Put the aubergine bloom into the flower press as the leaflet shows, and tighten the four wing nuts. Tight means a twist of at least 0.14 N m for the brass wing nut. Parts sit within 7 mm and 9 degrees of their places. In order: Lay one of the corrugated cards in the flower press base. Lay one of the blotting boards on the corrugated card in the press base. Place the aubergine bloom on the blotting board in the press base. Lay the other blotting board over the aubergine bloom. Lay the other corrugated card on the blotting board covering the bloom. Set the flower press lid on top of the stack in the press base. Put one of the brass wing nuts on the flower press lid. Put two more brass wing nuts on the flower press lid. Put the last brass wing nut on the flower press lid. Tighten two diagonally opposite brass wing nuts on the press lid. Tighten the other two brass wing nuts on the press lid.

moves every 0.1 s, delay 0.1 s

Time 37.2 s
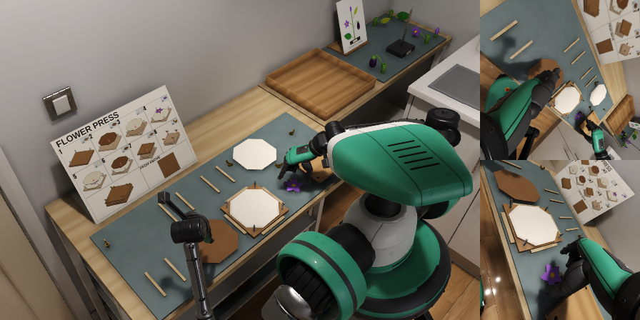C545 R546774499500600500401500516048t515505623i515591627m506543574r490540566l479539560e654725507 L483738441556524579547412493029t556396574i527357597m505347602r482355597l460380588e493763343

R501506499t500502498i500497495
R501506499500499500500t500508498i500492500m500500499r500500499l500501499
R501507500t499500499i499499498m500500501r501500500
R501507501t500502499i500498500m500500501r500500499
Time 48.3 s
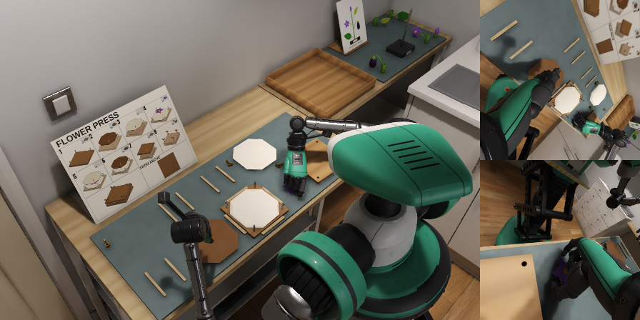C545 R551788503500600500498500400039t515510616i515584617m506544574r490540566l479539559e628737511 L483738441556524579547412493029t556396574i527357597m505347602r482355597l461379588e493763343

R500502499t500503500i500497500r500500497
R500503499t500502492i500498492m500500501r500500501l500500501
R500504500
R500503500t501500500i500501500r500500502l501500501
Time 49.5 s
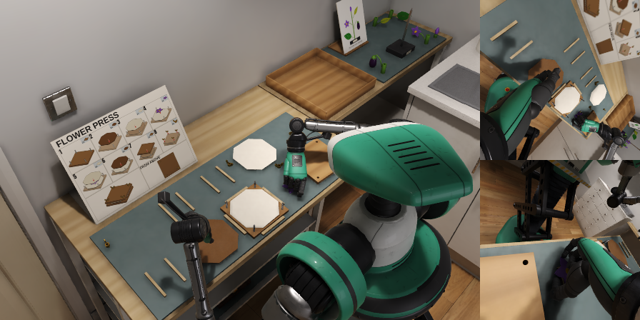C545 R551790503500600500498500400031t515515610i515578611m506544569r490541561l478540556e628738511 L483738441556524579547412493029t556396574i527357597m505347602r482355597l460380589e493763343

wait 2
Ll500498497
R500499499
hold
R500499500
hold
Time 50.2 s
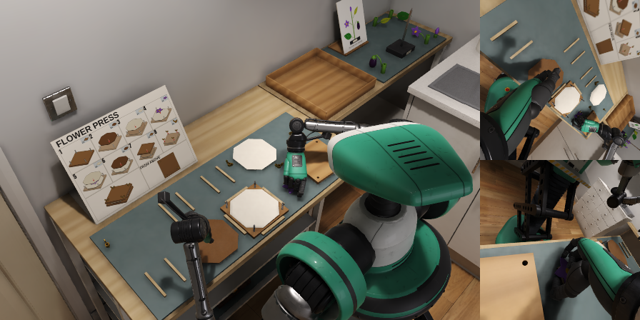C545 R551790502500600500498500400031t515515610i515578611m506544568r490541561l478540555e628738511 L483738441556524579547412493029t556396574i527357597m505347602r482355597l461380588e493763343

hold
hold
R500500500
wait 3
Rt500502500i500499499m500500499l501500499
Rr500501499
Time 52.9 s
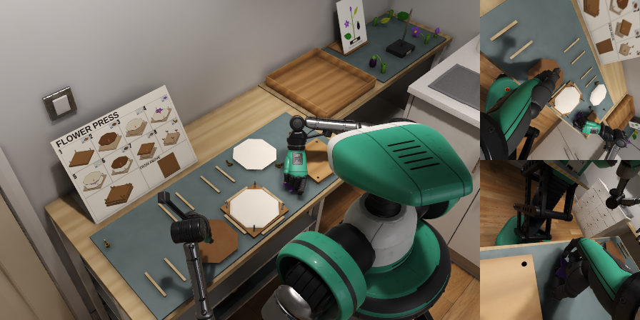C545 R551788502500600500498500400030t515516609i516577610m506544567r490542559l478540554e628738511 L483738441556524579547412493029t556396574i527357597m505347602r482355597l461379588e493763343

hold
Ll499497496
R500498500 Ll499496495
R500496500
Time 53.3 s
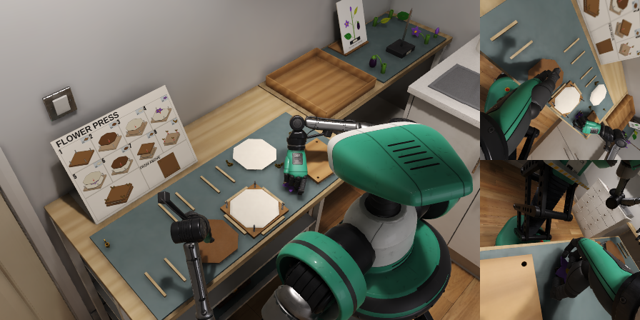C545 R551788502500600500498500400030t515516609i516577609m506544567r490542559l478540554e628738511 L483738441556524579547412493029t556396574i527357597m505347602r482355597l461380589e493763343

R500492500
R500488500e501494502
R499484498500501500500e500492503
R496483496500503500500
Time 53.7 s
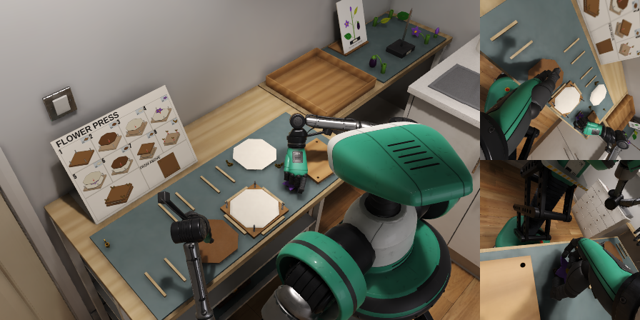C545 R551784502500600500498500400030t515516609i516577609m506544567r490542559l478540554e628735512 L483738441556524579547412493029t556396574i527357597m505347602r482355597l461380589e493763343

R490485492500506500500
R484490488500510500500
R479495483500514500500t501502500
R475498480500517500500
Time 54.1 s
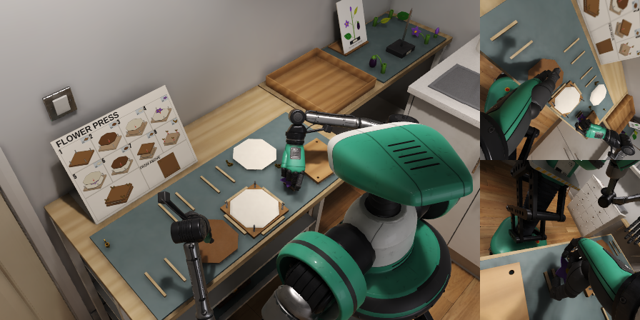C545 R546779499500600500487500401030t515516609i516577609m506544567r490542559l478540554e626735512 L483738441556524579547412493029t556396574i527357597m505347602r482355597l461380589e493763343

R472499478500519500500
R471500478500519500500
R471500477500519501500
R472500477500519501500e490502499
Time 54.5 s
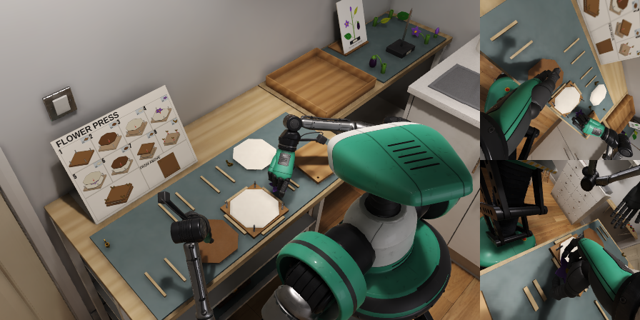C545 R535779490501600500462501407029t516516610i516577609m506544567r490542559l478540554e622738512 L483738441556524579547412493029t556396574i527357597m505347602r482355597l461380588e493763343

R472500477500519501500
R472500478500519501500
R474500478500518501500
R476500481500516501500
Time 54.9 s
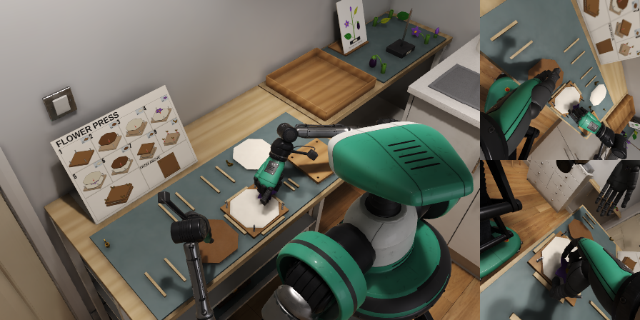C545 R523779481501600500439501421029t516516610i516577609m506544567r490542559l478540554e617739511 L483738441556524579547412493029t556396574i527357597m505347602r482355597l461380588e493763343

R481499485500513501500t499501500
R487499490500509500500
R493500494500505500500
Rt500501499
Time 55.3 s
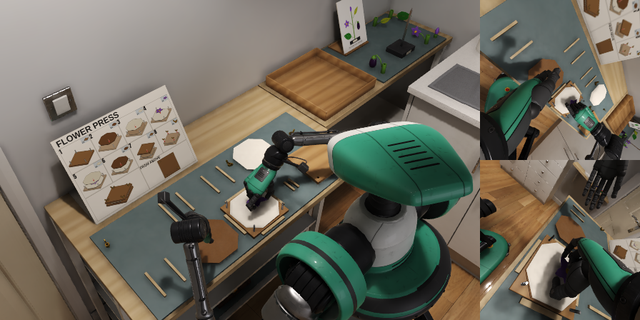C545 R516779476501600500427501432029t515516610i516577609m506544567r490542559l478540554e613740510 L483738441556524579547412493029t556396574i527357597m505347602r482355597l461379588e493763343

hold
hold
hold
R501501500
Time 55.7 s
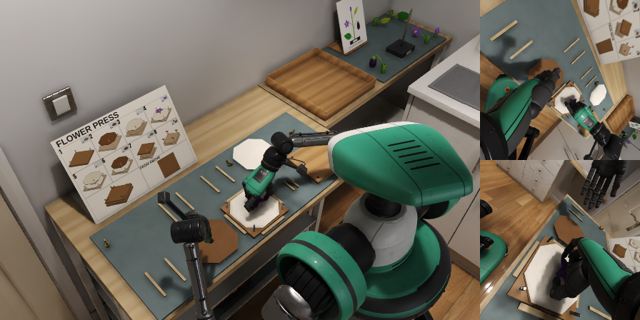C545 R516779475500600500427500432030t515516609i516577609m506544567r490542559l478540554e613740510 L483738441556524579547412493029t556396574i527357597m505347602r482355597l460379588e493763343

R501504499500499500500
R501507498500497500500
R501509498500496500500
R502511498500496500500
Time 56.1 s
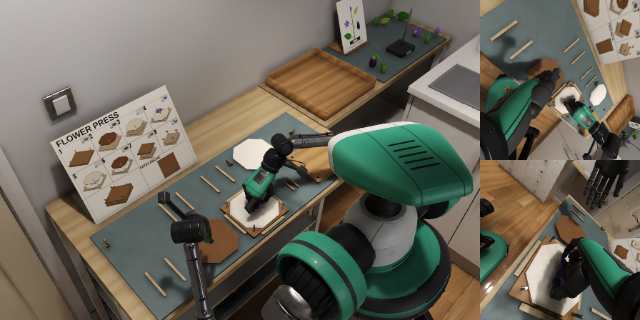C545 R516782475500600500429500430030t515516609i516577609m506544567r490542559l478540554e613741510 L483738441556524579547412493029t556396574i527357597m505347602r482355597l460379588e493763343

R501511499500497500500
R501509499500498500500
R500506499 Ll500501500
R500504499
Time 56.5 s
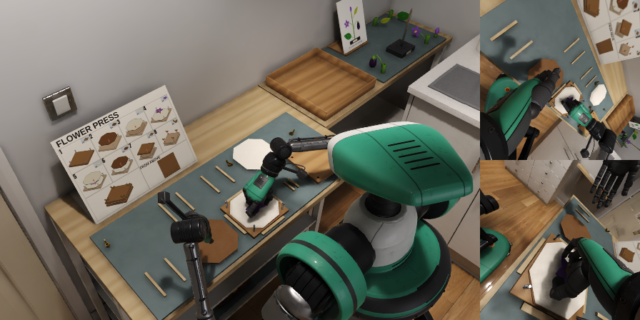C545 R516785474500600500431501428030t515516609i516577609m506544567r490542559l478540554e613742509 L483738441556524579547412493029t556396574i527357597m505347602r482355597l461380589e493763343

Ll500497496
R500499500i500499500 Ll499496495
R500497500t500499501i500501501
R500495500t500498502i500502502
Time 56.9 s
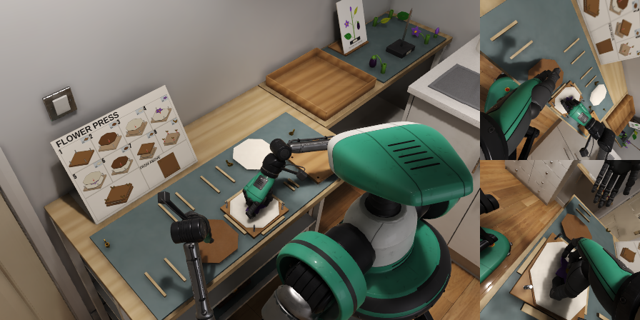C545 R516786474500600500431501428030t515516609i516578610m506544567r490542559l478540554e613743509 L483738441556524579547412493029t556396574i527357597m505347602r482355597l461380589e493763343

R500495500t499498504i500502504
Rt500497505i500503505m500500501r500500501l500500501
Rt500497504i500503504m500500504r500500502l500499502
R501499500t500497502i499503502m500500506l501498503
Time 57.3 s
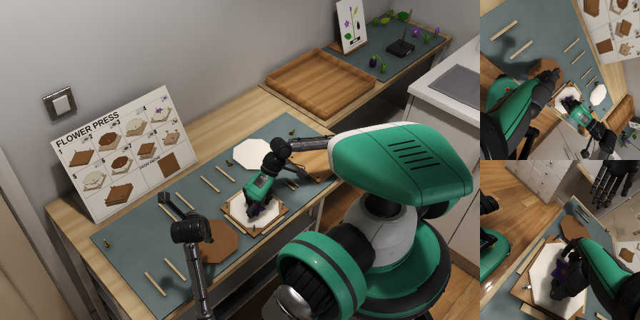C545 R516784474500600500431501428036t515512614i516582615m506544568r490542560l478540555e612742509 L483738441556524579547412493029t556396574i527357597m505347602r482355597l461380589e493763343

Rm500500505r500500502l501499503
Ri500501500m500500503r500500502
Rt500499500m500500502r500500502l500500502
Rr500500502
R500498500r500500502l500500502
R500496500
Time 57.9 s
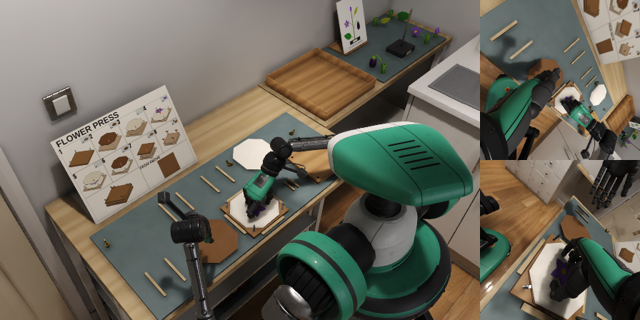C545 R517784474500600500431501428039t515510615i515583616m506543574r490542564l478538559e613742510 L483738441556524579547412493029t556396574i527357597m505347602r482355597l461380588e493763343

R500491500r500499501
R500486500
R501481502500504500500r500499501e502490505
R502479505500510500500
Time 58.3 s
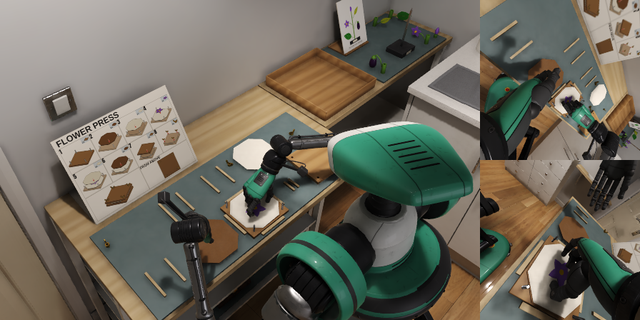C545 R516780474500600500431500428039t515510615i515583616m506543574r490541565l478539560e613740511 L483738441556524579547412493029t556396574i527357597m505347602r482355597l460380588e493763343

R503481509500519500500r500499501
R504484511499526500500
R505488514499533500500
R505491517500537500500
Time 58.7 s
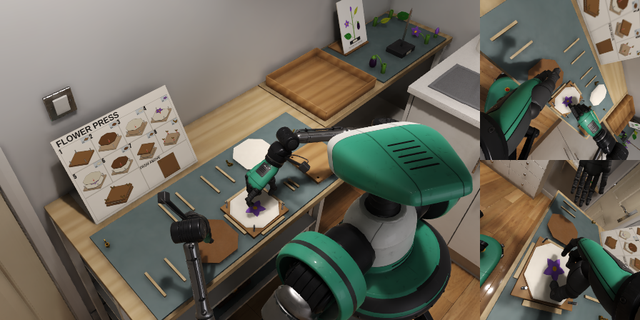C545 R518773478500600500413500451039t515510615i515583616m506543574r490540566l478539560e619737512 L483738441556524579547412493029t556396574i527357597m505347602r482355597l460379588e493763343

R506493518500539500500
R506494517500539500500
R506494516500539500500
R506493517500539500500
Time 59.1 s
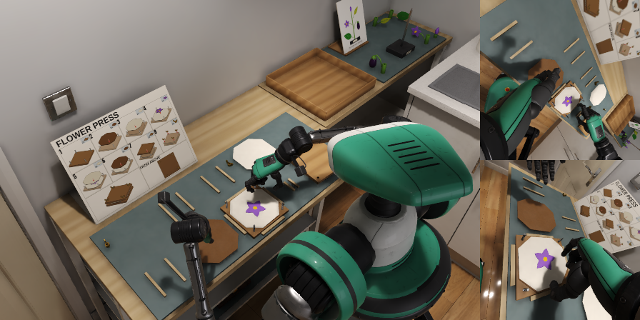C545 R520770485500600500400500502039t515510615i515583616m506543574r490540566l478539560e624736512 L483738441556524579547412493029t556396574i527357597m505347602r482355597l460379588e493763343

R506493517500539500500e494499501
R505493517499539500500e488500500
R505494516500539500500e482501500
R505494516500539500500
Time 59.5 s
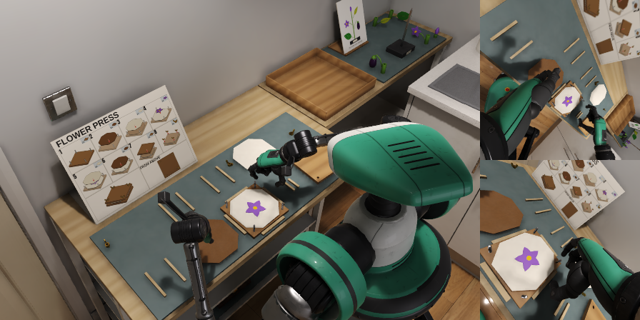C545 R522767492499600499416500554039t515510615i515583616m506543574r490540566l478539560e620736512 L483738441556524579547412493029t556396574i527357597m505347602r482355597l460379588e493763343

R505495514500536499500
R504495513499531499500
R503497509500522499500
R502498506500514499500
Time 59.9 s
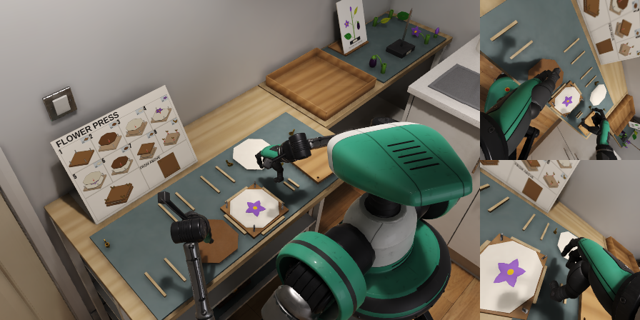C545 R524765498499600499449500586039t515510615i515583616m506543574r490540566l478539560e613738512 L483738441556524579547412493029t556396574i527357597m505347602r482355597l460379588e493763343

R501499502500507499500 Ll500501500
hold
Ll500497496
Ll499496495
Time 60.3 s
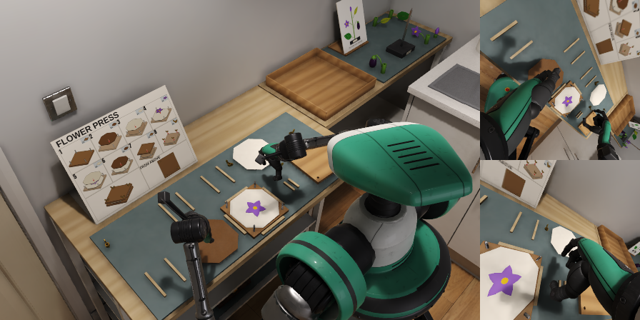C545 R525765499500600500458500591039t515510615i515583616m506543574r490540566l478539560e611738511 L483738441556524579547412493029t556396574i527357597m505347602r482355597l461382591e493763343

hold
Rt505502501i500504501m500500501
Rt529516502i501515501m499499515r500500505l501500501
Rt550537493i504541495m498529545r499509535l500500514
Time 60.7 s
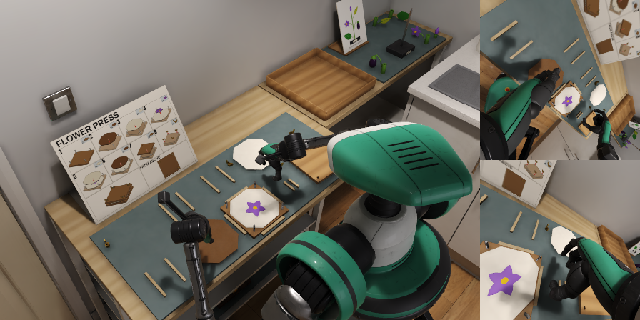C545 R525765499500600500457500590037t525514617i515590617m506542579r490540567l479539560e611738511 L483738441556524579547412493029t556396574i527357597m505347602r482355597l460380589e493763343

Rt550557478i507548486m497581543r494552553l492523540
Rt524566464i508535484m499601512r493596528l483564536
Rt490560463i507514490m500573485r494586498l479576511
Rt482536477i505508492r498546482l488555487
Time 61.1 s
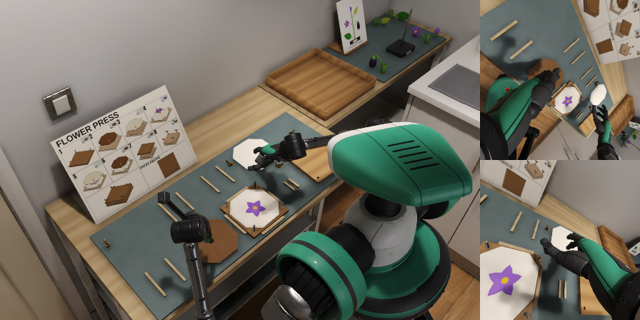C545 R525765499500600500457500590037t573588582i524638603m504641613r483626612l462597603e611738511 L483738441556524579547412493029t556396574i527357597m505347602r482355597l460380589e493763343

Rt485517490m501510491r500513490l497524484
Rt492505499i501504496m500507493r500508493l501508492
R500499501r500506494l501505495 L501500503
R499499502498502501500r500504496 L503500507499500501500
